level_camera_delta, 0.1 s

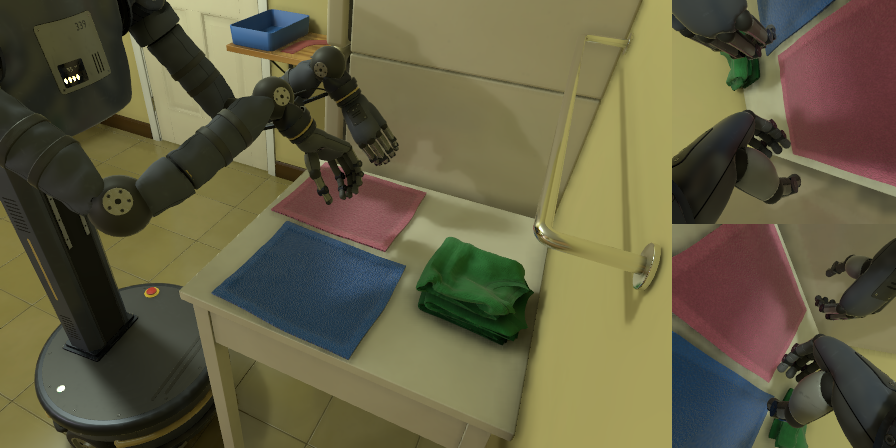R 20 516 759, 33 78 -54, 62 25 74, 36, tips 15 21 124, 21 73 126, 4 72 126, -13 73 122, -27 75 109. L 113 517 941, 51 78 37, -29 -25 92, 36, tips 15 -21 124, 21 -72 125, 4 -72 126, -13 -73 122, -28 -75 110. Base. Camera 1422, 2 61 79, 100 -4 0

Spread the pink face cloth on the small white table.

R512499493511514499501t500500500i500500500m500500500r500500500l500500500 L512499495490487504500t500500500i500500500m500500500r500500500l500500500
